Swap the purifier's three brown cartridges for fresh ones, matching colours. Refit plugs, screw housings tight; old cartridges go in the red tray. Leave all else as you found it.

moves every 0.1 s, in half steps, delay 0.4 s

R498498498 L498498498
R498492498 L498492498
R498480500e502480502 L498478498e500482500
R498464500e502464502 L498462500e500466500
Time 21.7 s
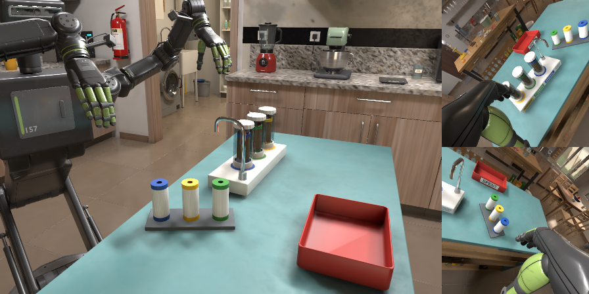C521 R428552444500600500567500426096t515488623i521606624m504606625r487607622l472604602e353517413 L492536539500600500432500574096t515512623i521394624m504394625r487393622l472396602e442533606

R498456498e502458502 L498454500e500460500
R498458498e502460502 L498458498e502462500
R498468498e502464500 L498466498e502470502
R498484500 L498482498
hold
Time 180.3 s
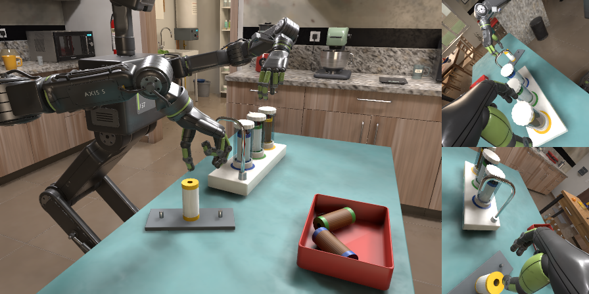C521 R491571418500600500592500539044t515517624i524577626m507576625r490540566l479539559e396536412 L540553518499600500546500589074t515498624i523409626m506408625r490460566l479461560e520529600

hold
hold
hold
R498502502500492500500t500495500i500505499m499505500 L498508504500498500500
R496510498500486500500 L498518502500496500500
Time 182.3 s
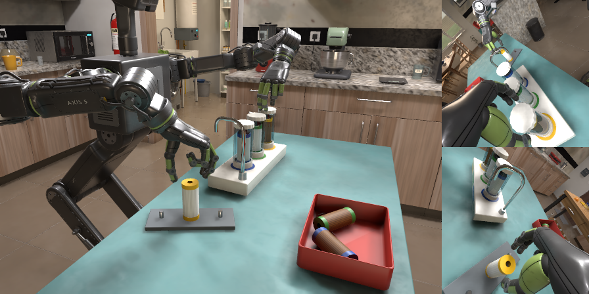C521 R485576415500600500590500543054t515512624i524582626m507581625r490540566l479539559e391537415 L539562513500600500549500587062t515492624i523414626m506415626r490460566l479461560e526533599

Lt500501500i500499500
Lt500490499i500506500m500507499r500500499l500499499
Lt501478496i499513498m500513497r500500497l501500497
Lt502469493i499517498m500517496l501500497
Lr500500497l501499497
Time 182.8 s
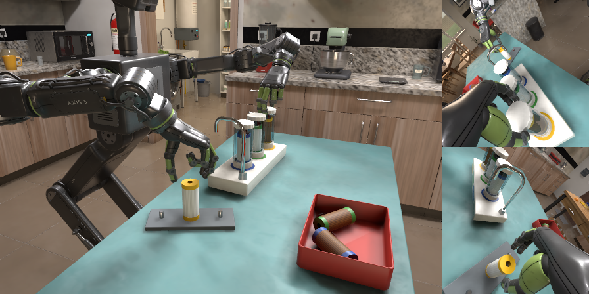C521 R485576415500600500590500543054t515512624i524582626m507581625r490540566l479539559e391537415 L539565513500600500549500587055t515487624i524418626m506417626r490460566l479461560e526535600

L498498504500494500500t502469492i498518497m500517496r500500497l501500497
L498498504500474500500r500500497l500500498
L500498504502452500500t503469492r500500497l500500498
L502498504502428498500
L502498502500412498500r500499497l500499498
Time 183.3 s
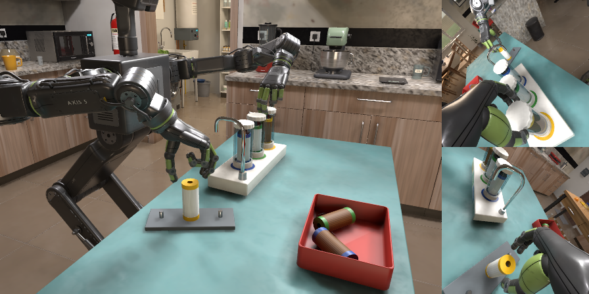C521 R485576415500600500590500543054t515512624i524582626m507581625r490540566l479539559e391537415 L539565513500600500548500587050t515485624i524420625m506420625r490460562l479460556e526535600

L502500504500406500500
L502500504502406500500
L500500504502410500500r499499499l500499499
L498500504500418500500
L500500502500438500500
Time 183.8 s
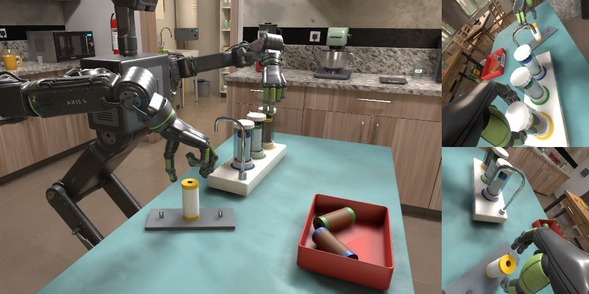C521 R485576416500600500590500543054t515512624i524582626m507581625r490540566l478539559e391537415 L539565513500600500492500600050t512485624i525420625m507420625r491459558l479460553e524532609

L500500502500468500500m499517496r500499499l500499499
L500500504500490500500
hold
hold
L498500502502500502500t501482497i499509499m500509498
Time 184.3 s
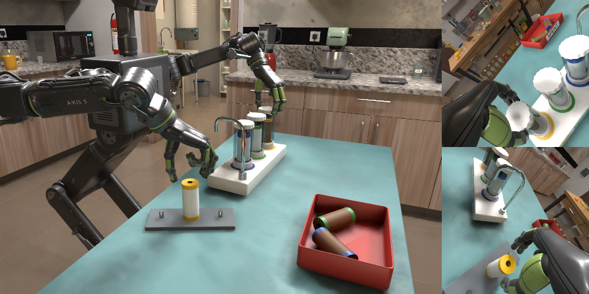C521 R485576415500600500590500543054t515512624i524582626m507581625r490540566l479539559e391537415 L539564513500600499430500571050t514486624i524421625m507421625r490458557l478459552e522522609

L498500502504500504500t500498500i500501500m500501500
L498500502505502506500t500502500i500498500m500498500
L498500502505502506500t500503500i500496500m500496500
L496498502504500504500t500509500i500491500m500491500r500501502l500501501
L498498500504500504500i500491500m500491500r500501504l501502503
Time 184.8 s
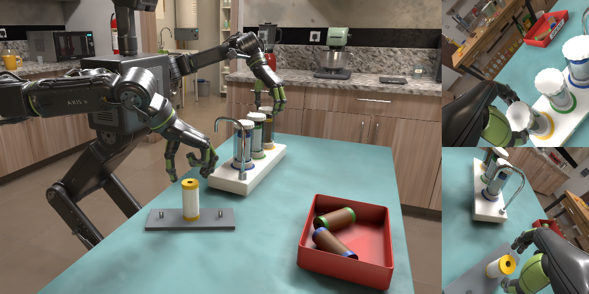C521 R485576416500600500590500543054t515512624i524582626m507581625r490540566l479539559e391537415 L539564513500600500428500570051t515486624i524421625m507421625r490458556l478458551e522521608

L509502491504500504500t500505500i500497500m500496500l501502506
L516506480502500504500t501500500r500501506l500500504
L507504469t500498500m500502500l500501502
L494498460r500501505l500500502
L500496456t502491501r500500502
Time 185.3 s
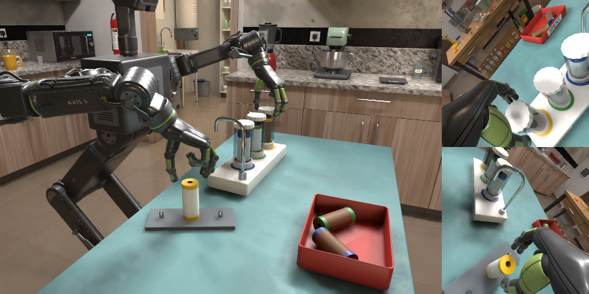C521 R485576416500600500590500543054t515512624i524582626m507581625r490540566l479539559e391537415 L539565513496600505429494570070t515495624i524411625m507411625r490459559l478460553e522521606

L518498458t500488501r500500502
L533498471t498487500l500500501
L545498486t495486500e500500478
L549498505t492489500
L544498524t490494500l501500501
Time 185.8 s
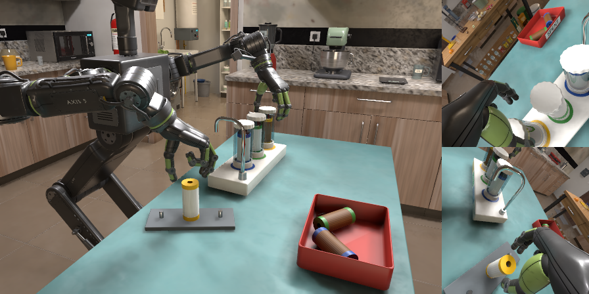C521 R484576416500600500590500543054t515512624i524582626m507581625r490540566l479539559e391537415 L540565503494600506429492570075t519502624i524412625m507413625r490460565l478460558e523521596

L532500539t489500500
L517500547t490505500l501501501
L497500549t493510500
L480500546t497513500
L465500533t501515500
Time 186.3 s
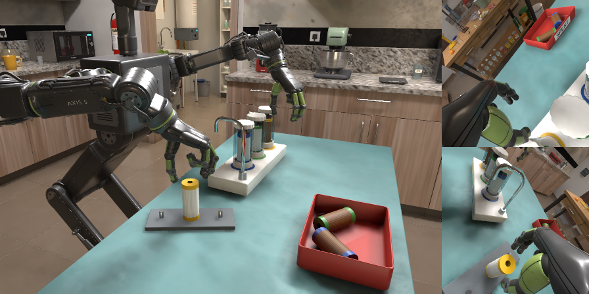C521 R485576415500600500590500543054t515512624i524582626m507581625r490540566l479539559e391537415 L551565501494600506428492569055t518482624i524412625m507413625r490460566l479460559e523522591

L456498518t505514500
L452496501t508510500
L456496484t511505500e497486488
L467496469t511501501
L480494458t511497501
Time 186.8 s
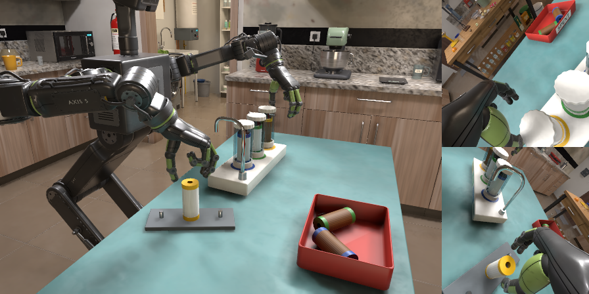C521 R485576416500600500590500543054t515512624i524582626m507581625r490540566l479539559e391537415 L548565512494600506429492570064t505492623i524412625m507413625r490460566l479461560e523523602

L500494456t508493501
L518496460t503491500
L532498473t499490500
L541498488t495490500
L545496508t493492500
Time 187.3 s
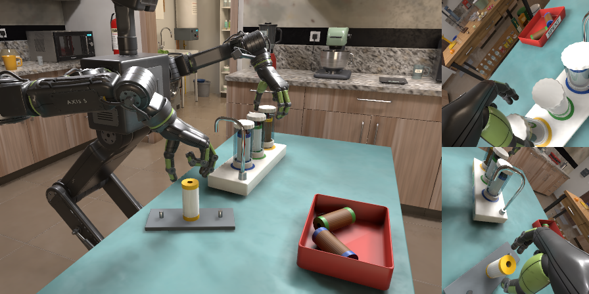C521 R485576416500600500590500543054t515512624i524582626m507581625r490540566l479539559e391537415 L540565505494600506429492570075t519503624i524412625m507413625r490460566l479461560e523521598

L543498526t490495501
L532500541t488500501
L517500549t487505500e499500536
L495502551t489511500
L476502546t493515500
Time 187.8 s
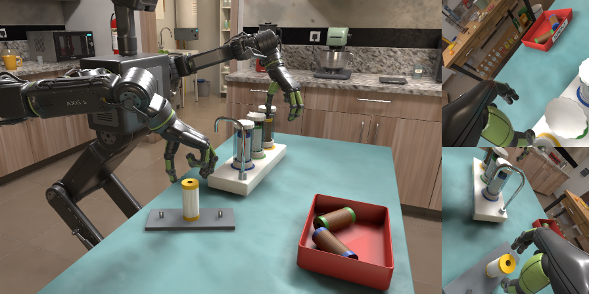C521 R485576415500600500590500543054t515512624i524582626m507581625r490540566l479539559e391537415 L549564499494600505429492570060t525488624i524412625m507413625r490460566l479461560e523522591

L461500534t499516500
L453498517t504513500
L453498496500500500500t507509500
L458496482t509504500
L469496467t510500501
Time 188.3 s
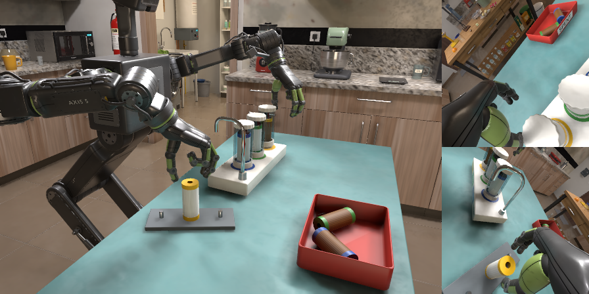C521 R485576416500600500590500543054t515512624i524582626m507581625r490540566l479539559e391537415 L550564511494600506429492570062t506489624i524412625m507413625r490460566l479461560e523522600

L484496459t510496501
L504496457t507492501
L518496458t503490501e500494456
L520496460498500498500t499489500
L521496464496506496500t496489500
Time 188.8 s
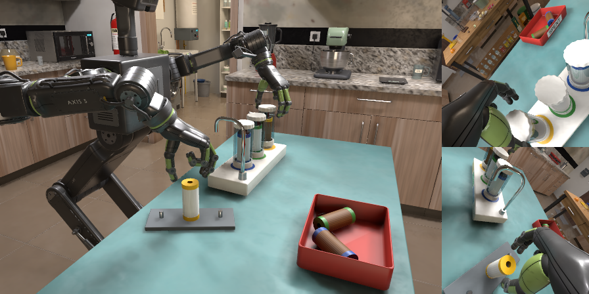C521 R485576416500600500590500543054t515512624i524582626m507581625r490540566l479539559e391537415 L540564507494600506429492570077t514504623i524412625m507413625r490460566l479461560e523521600

L530496479496534498500t496494500
L540492496496566498500t497500500
L530494519494582497500t498502500
L512494539494586497500
L489494553494586499500e507536531
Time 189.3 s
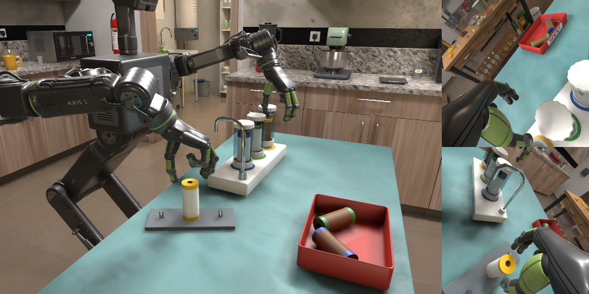C521 R485576415500600500590500543054t515512624i524582626m507581625r490540566l479539559e391537415 L545564496495600505432493573065t518492624i524412625m507413625r490460566l479461560e523521589

L468494561494586499500e505530532
L450494561494586501500e502526526
L437496558494584501500
L455496536496554500500
L483498516500520500500
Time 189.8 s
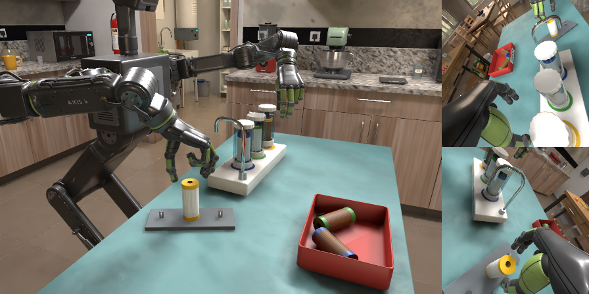C521 R485576416500600500590500543054t515512624i524582626m507581625r490540566l479539559e391537415 L548563504500600503502497600066t516493624i524412625m507413625r490460566l479461560e526532594

hold
hold
L500498502t499494500i500505500m500505500
L502498504
L502500504t500494500i500505500m500505500
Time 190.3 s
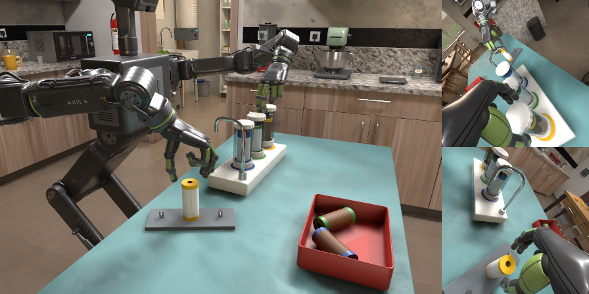C521 R485576415500600500590500543054t515512624i524582626m507581625r490540566l479539559e391537415 L539562513500600499548500588066t516493624i524412625m507413625r490460566l479461560e526537599

Lt500495500i500505500m500505500
Li500505500m500505500
Lt500500501i499501500m500501500
Lt501492500i499504500m500503499r500500499l500500499
Lt501483497i499507499m500507498r500500497l500500497
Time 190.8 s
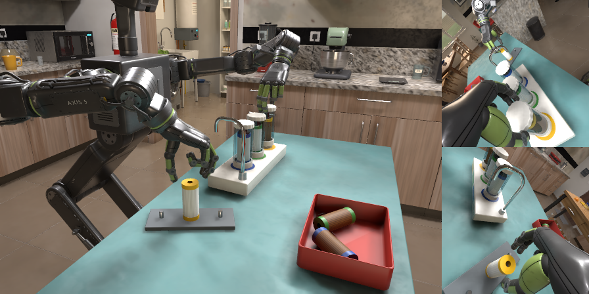C521 R485576416500600500590500543054t515512624i524582626m507581625r490540566l479539559e391537415 L539562513500600500548500588055t515487624i524417625m507418625r490460566l479461560e526537599

Lt501478496i499511499m499510498
L500498504500496500500r500500497l501500497
L498496504500478500500t501478496i499513499m500512498r500500497l501499497
L498494502500454500500r500500497
L498494504502428500500r500500497l500500498
L496496504502412500500t502478496r500500497l500500498e488466547
L496496504500404500500
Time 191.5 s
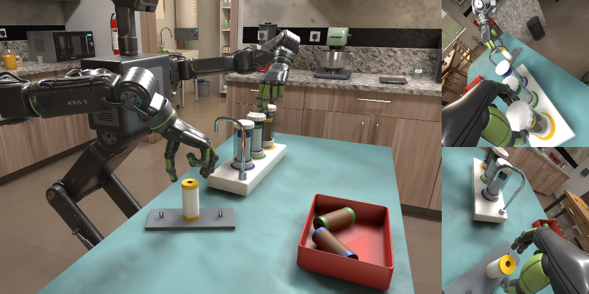C521 R485576416500600500590500543054t515512624i524582626m507581625r490540566l479539559e391537415 L539563513500600500547500588050t515485624i524419625m506419625r490460563l479461557e526537599

L496496502500406500500
L496496502502406500500t503478496r500499498l500499499
L496496502502406500500
L496496500502404500500e494448454
L496496500502402500500r499499499l500499499
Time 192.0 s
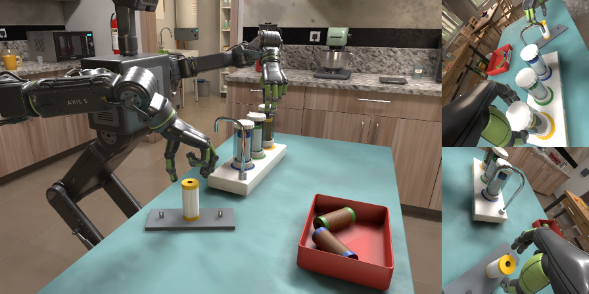C521 R485576415500600500590500543054t515512624i524582626m507581625r490540566l478539559e391537415 L539562513500600500482500598050t514485624i525420626m507420625r491460559l479460553e524531610

L496496500502400500500
L498496500504400500500
L498496500504402502500r500498499e485466405
L496496500502402502500e469450405
L496494500502410500500e462448413
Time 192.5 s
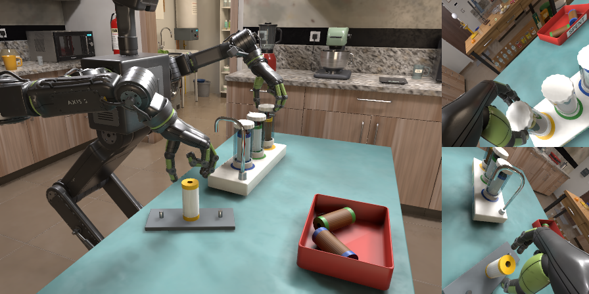C521 R485576416500600500590500543054t515512624i524582626m507581625r490540566l479539559e391537415 L539562513500600499412500547050t515485624i525420626m507420625r490459557l479459552e522519603

L496494500502424500500e465464425
L498494502502454502500
L498496502500482502500
hold
hold
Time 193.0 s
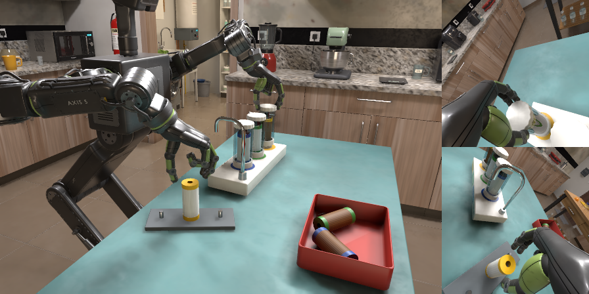C521 R485576415500600500590500543054t515512624i524582626m507581625r490540566l479539559e391537415 L539562512500600500408500460050t515485624i524420626m507420625r490457556l478458551e516508580

L498482504500510500500
L498466502500518500500
L498446502500530500500e490474523
L498428504498540500500e487468533
L498418504498546500500e488470539
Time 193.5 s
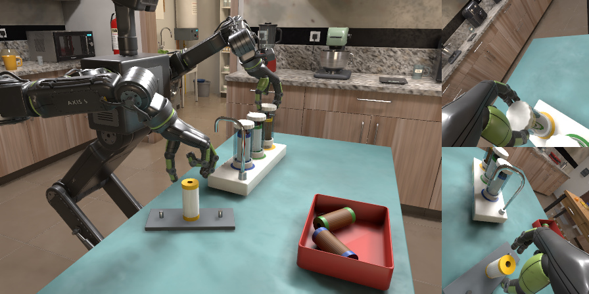C521 R485576416500600500590500543054t515512624i524582626m507581625r490540566l479539559e391537415 L539561512500600500419500441050t516485624i524420626m507420625r490457556l478458551e513506574

L500416504498548500500e490476539
L501422506500548498500e492482539
L503430510500548498500e496488543
L508454519498548500500e505502552
L513478531498550500500e512514563
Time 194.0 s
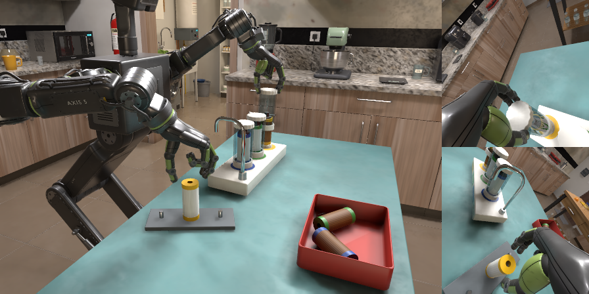C521 R485576415500600500590500543054t515512624i524582626m507581625r490540566l479539559e391537415 L539546512500600500405500469050t516485624i524420626m507420625r490457556l478458551e511499582

L518502540500550500500
L523516546500548500500
L523528548498548500500
L523532550498548500500
L523536550500548500500
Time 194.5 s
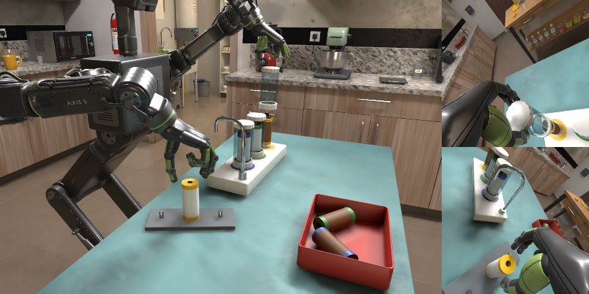C521 R485576415500600500590500543054t515512624i524582626m507581625r490540566l479539559e391537415 L541532516500600500401500514050t516485624i524420626m507420625r490457556l478458551e511498596

L520538544500548500500e504550560
L518542540498548500500e501548552
L518546536498550500500e500550546
L515550533500550500500
L513554529500548500500
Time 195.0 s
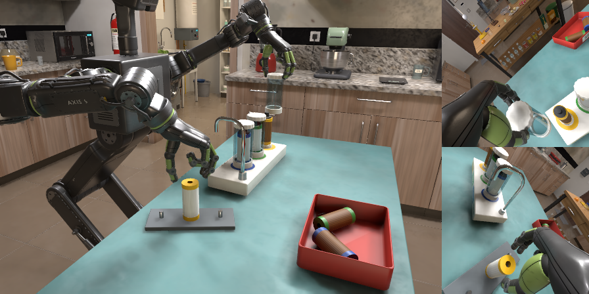C521 R485576416500600500590500543054t515512624i524582626m507581625r490540566l479539559e391537415 L547539528500600500418500557050t516485624i524420626m507420625r490457556l478458551e516512617

L508558521498548500500
L506564516498548500500
L503566512500546498500
L501566506500544498500
L500554504500536500500
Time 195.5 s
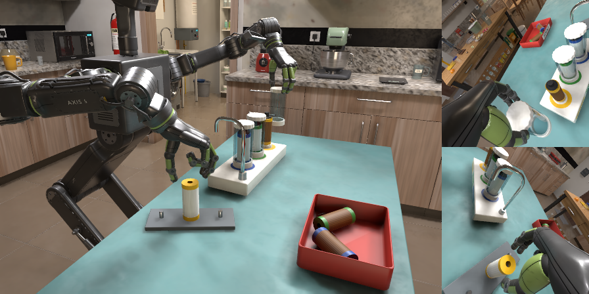C521 R485576416500600500590500543054t515512624i524582626m507581625r490540566l479539559e391537415 L552553537500600500452500588050t516485624i524420626m507420625r490457556l478458551e516525628

L498538502500524500500e505516493
L498524500t500477496m500510498e502506498
L498514500
L498506502500500500500
hold
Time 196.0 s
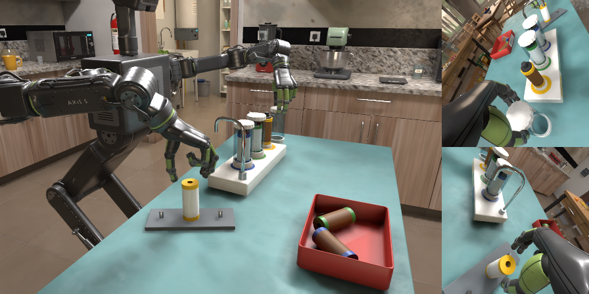C521 R485576416500600500590500543054t515512624i524582626m507581625r490540566l479539559e391537415 L553571540500600500492500600050t516485624i524420626m507420625r490457556l478458551e518537629

hold
R500504502t500506500i500495500m500495500 Lt502483497i499509499m500508498
R500512504 L498500502t501494500i499503500m500503500
R500518504t500506500i500495500 Lt500501500i500499500m500499500
R498520504t500504500i500495500m500495500 Lt500503500i500497500m500497500
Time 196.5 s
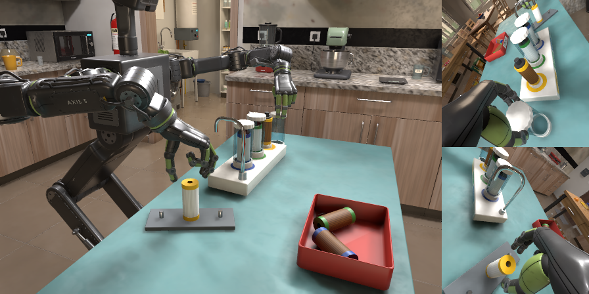C521 R485576416500600500590500543054t515512624i524582626m507581625r490540566l479539559e391537415 L553575540500600500497500600050t514485624i524420626m507420625r490457556l478458551e518538629

R498518504t500504500i500494500 L498498502t500504500i500495500m500494500
R498514502t500504500i500494500m500496500 L498494502t500507500i500493500m500493500r500502504l500500503
Rt500504500i500494500m500496500 L498480502t500505500i499496500m500496500r500501504l500501503
R498500502t500504500i500494500m500496500 L496464498t501502500i499499500r500502507l501502506
Rt500499500i500499500m500495500 L486452477l500501503
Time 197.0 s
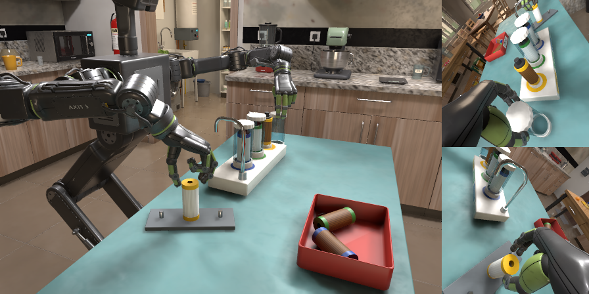C521 R485580416500600500590500543041t515519624i524575626m507575625r490540566l479539559e391538415 L553575540500600500496500600054t514488624i524418626m507419625r490457556l478458551e518538629

Rt500504499i500498499m500499500 L476448454r500500504l500500503
Rt501510498i499496499m500498499r500500498l500500498 L464454435500502500500r500500502l500500502e514468454
R500496500t501516496i499494498m500497498r500500497l501500497 L459460424r500500502
R500484502t501514497m499495498 L456464422
R498470502i499492498m499494498r500500497l501501497 L461468431r500500501l501500501
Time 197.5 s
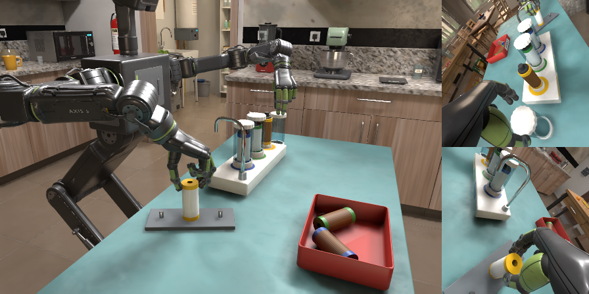C521 R485582416500600500590500543033t515521625i524569626m507570625r490540566l479539559e391538415 L552569538500600500496500600065t515493624i524413626m507413625r490460563l478460556e519535627

R498454502r500500497 L471474451r500500501
R500446504l500500498 L481482470l500501501
R500454504r500500497l500500498 L491490487
R498466504
R498480502r500501497l500501498
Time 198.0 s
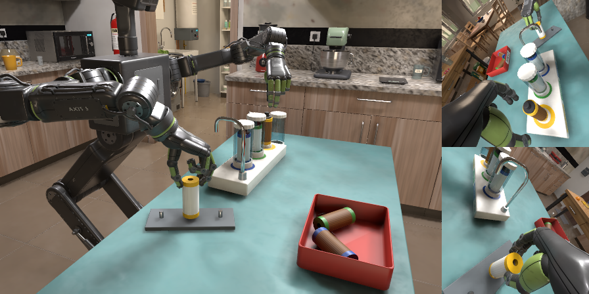C521 R485579416500600500590500543031t515524624i524569625m506570625r490540563l479540556e391538415 L542559518500600500497500600065t515493624i523413626m507413625r490460565l478460559e523528613

hold
hold
Rr500501498l500501499
Lt500495500i500504500m500505500
L498502502
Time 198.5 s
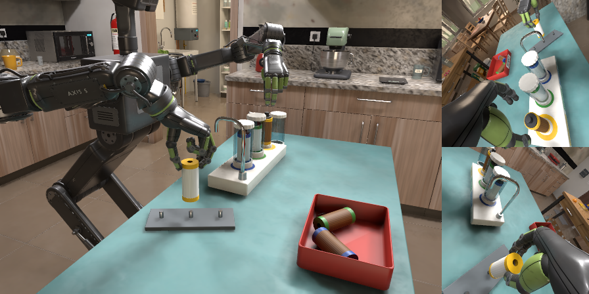C521 R485569416500600500590500543031t515523624i524568625m506570625r490540559l479540553e392536415 L539556513500600500497500600065t515493624i523413626m507413625r490460566l478461560e523526609

Rr499502499l500500499 L498506502i500504500m500505500
L498512500t500496500i500504500m500505500
L498514500t500496500i500505500m500505500e500500500
L498516500t500496500i500505500m500505500
L498518502t500496500i500505500m500505500
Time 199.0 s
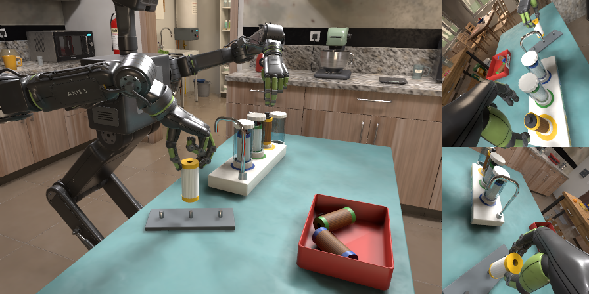C521 R485569416500600500590500543031t515523624i524568625m506570625r490542556l478542551e392536415 L539557513500600500497500600057t515489625i523417626m507417625r490460566l478461560e523527609

L498520502t500496500i500506500m500505500
L498520502t500496500i500506500m500505500
L498518502t500496500i500506500m500506500
L498516502t500496500i500506500m500506500
L498512502t500496500i500506500m500506500
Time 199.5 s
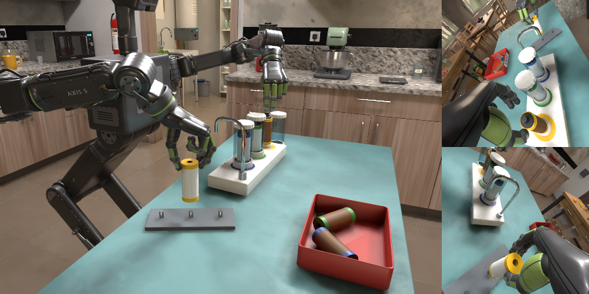C521 R485570416500600500590500543031t515523624i524568625m506570625r490543556l478542551e392536415 L539562513500600500497500600044t515484625i523424626m507425626r490460566l478461560e523528609

R500494504 L498508502t500495500i500506500m500506500
R500478504 Lt500495500i500506500m500506500
R500458502 Lt500495500i500506500m500506500
R498432502500502500500e508472503 L500498504t500495500i500506500m500506500
R498410502e515462505 Lt500495500i500506500m500506500
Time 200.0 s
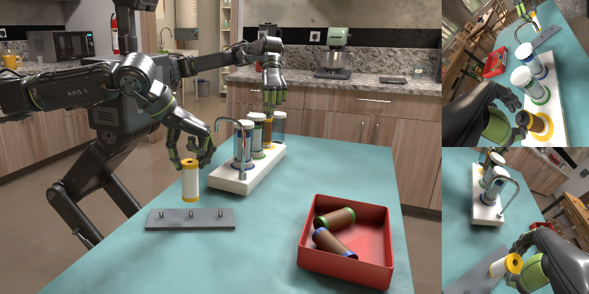C521 R485569416500600500590500543031t515523624i524568625m506570625r490543556l478542551e392536415 L539567512500600500497500600029t515478625i523434626m507434626r490460566l478461560e524530610

R500396504498502500500e524466504 Lt499495500i500507500m500506500
R503394508498502500500e531462505 L498500502t499494500i500507500m500506500
R510398519500504500500e535452509 Lt500494499i500506499m500506499
R520404536 L498502502i499503498m499503498
R530424561500502500500 Lt501489496i499504497m499504497r500500497l501499498
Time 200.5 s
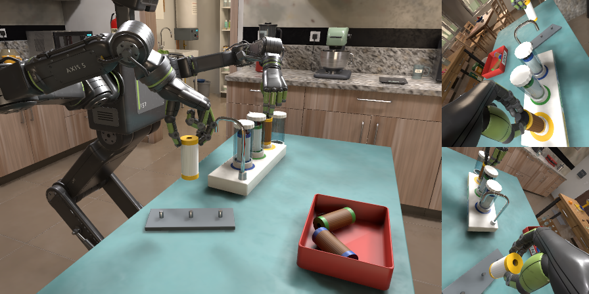C521 R485553416500600500591500542031t515523624i524568625m506570625r490543556l478542551e394531416 L539567513500600500497500600012t516470625i524443626m507443626r490460566l478461560e524531610

R540448581500504500500 L498504504t502485495i498505497m499505496
R547472590e538464514 Lr500500497l501499497
R549488594500502500500e538466516 Li498507498r500500497
R547496596500502500500e540472516 Lr500500497l500500498
R547498596500504500500e544470520 L500498502r500500497l500500498
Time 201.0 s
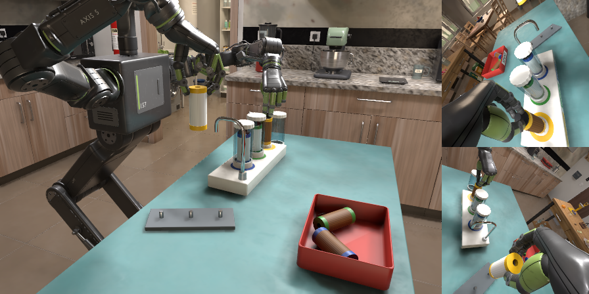C521 R490529426500600500592500540031t515523624i524568625m506570625r490543556l478542551e404519418 L539567512500600500497500600007t515468624i524446625m506446625r490460565l479461558e524531610

R549498596e546468524 L500486502
R549498594500502498500e551468527 L500468504t502488496r500500497l500499498
R549498596500502498500e553468533 L501442506t501490497i499506497m500505498l500499498
R547496596500502498500e556468537 L505424514r500499497l500499498
R545496596500502498500e558468543 L521420530t501488496l500499498
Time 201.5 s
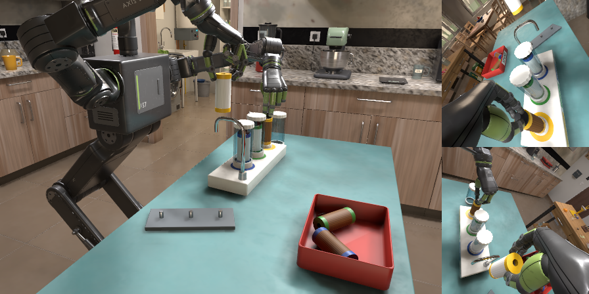C521 R504527451499600500593501537031t515523624i524568625m506570625r490543556l478542551e415510423 L539567513500600500497500600006t515467624i524446626m506446625r490460560l479460555e524531610

R547496594500504498500e559472547 L535428549i498507498
R549498596e561474554 L544434558r499499499
R549498596500502500500e562476560 L546436558m499506497l500500499
R547498594500502500500e560478565 L544436558
R545498592e559484567 L542436558
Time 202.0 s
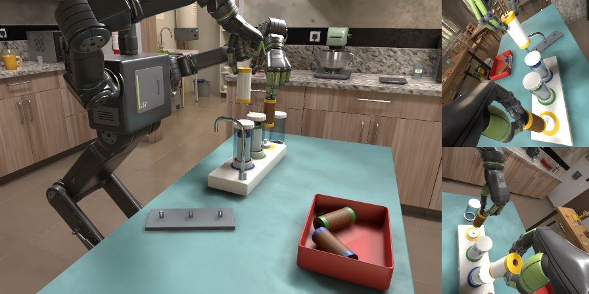C521 R518527477500600500594500535031t515523624i524568625m506570625r490543556l478542551e430501433 L543551517500600500497500600006t515467624i524446625m506446625r490459557l478458552e522525610

R542502586502502498500e554490565 L539440552
R540510579502504498500e548496562 L535448547
R527524556 L525460534
R515534533 L514474521
R505536514 L505486506
